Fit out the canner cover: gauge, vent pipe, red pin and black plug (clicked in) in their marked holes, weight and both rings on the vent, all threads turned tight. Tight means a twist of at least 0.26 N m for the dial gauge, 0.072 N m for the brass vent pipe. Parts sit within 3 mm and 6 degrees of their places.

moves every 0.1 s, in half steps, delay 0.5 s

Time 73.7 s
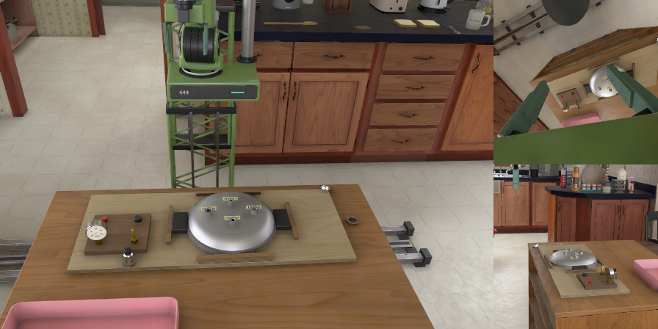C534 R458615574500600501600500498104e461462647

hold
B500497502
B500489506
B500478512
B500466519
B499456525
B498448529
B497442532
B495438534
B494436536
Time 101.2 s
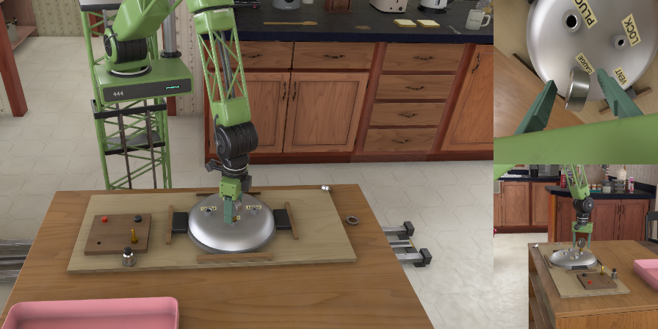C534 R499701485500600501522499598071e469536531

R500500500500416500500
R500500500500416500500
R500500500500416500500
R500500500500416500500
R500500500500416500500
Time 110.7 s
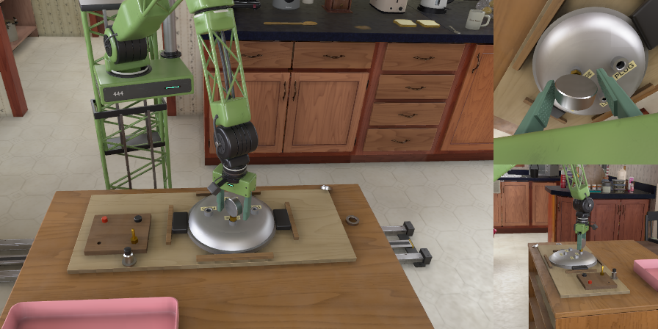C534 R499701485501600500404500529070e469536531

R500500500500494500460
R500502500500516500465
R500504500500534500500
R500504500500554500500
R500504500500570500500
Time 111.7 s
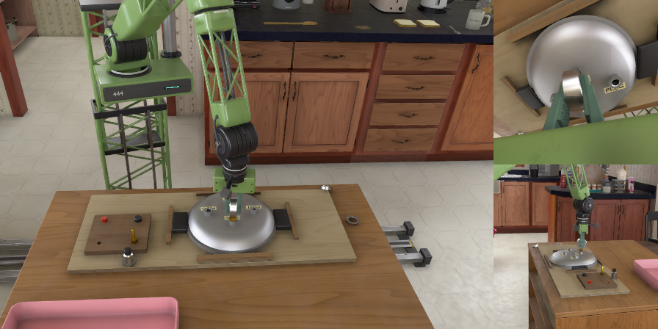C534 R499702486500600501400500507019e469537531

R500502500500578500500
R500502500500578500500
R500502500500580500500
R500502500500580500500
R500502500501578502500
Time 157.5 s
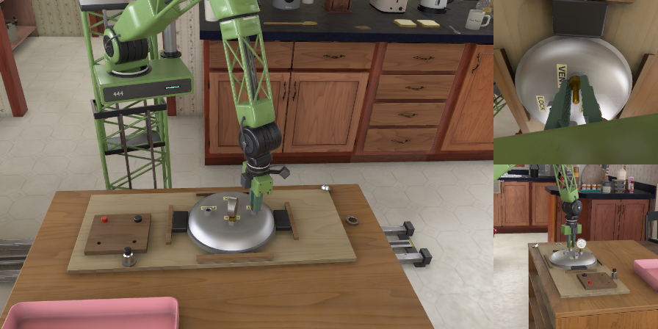C534 R515708498500600500538500408017e483541538

R498502499500508500512
hold
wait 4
R500490500
R500474500
R500440500
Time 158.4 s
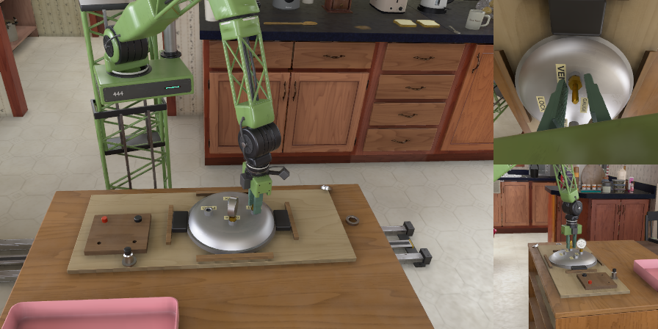C534 R515708498500600500535500406029e483541538

R496412501
R477402501
R455416497
R427448493
R404476494
R387494493
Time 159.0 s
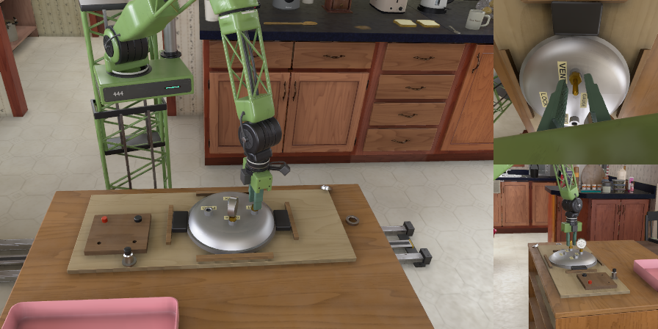C534 R515700498500600500535500406029e479532542

R384500491
R383500494
R383502492
R383504492
R383510492
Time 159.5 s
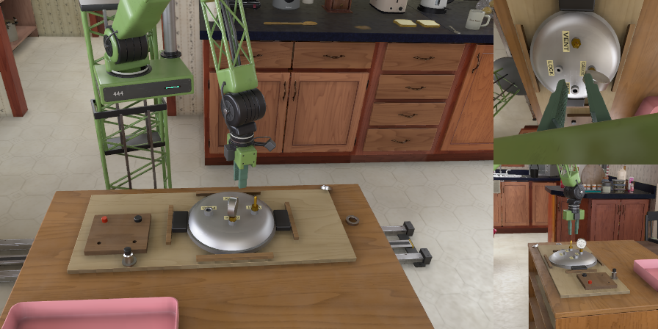C534 R497684497500600500535500406029e463520543

R383524492
R383538492
R384548491
R385552493
R383556494
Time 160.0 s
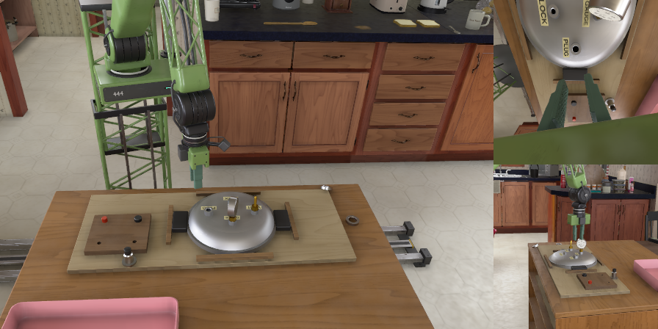C534 R469685495500600500535500406029e448516538

R383556492500500500500
R384554491
R391552493
R411544496
R436534496
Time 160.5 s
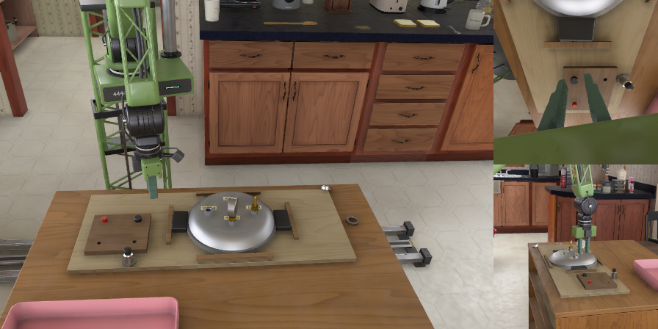C534 R438695492500600500535500406029e428521526

R464518498
R487508498
R498500499
hold
R500500500
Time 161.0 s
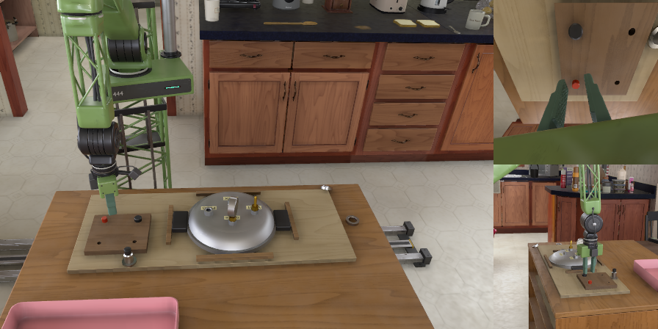C534 R409709490501600500535500406029e407532513

hold
hold
R500506500
R500514500
R500528500
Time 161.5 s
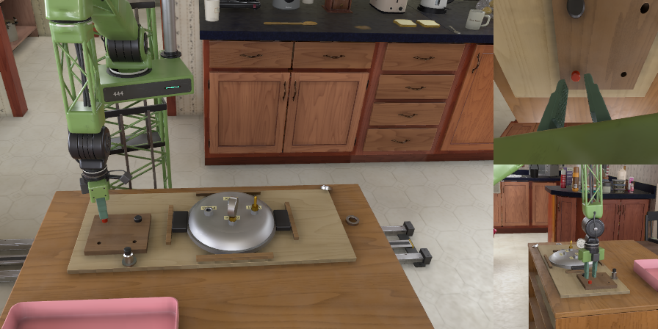C534 R405711490500600500535500406029e403534511

R500536500
R500528500
R500514500
hold
hold
R500500500500500500471
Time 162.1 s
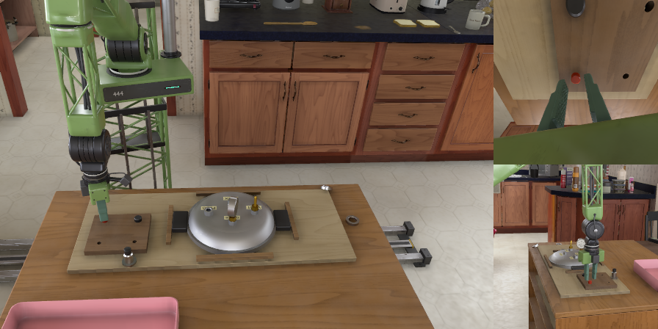C534 R405714490500600500535500406029e403537509

hold
hold
hold
hold
hold
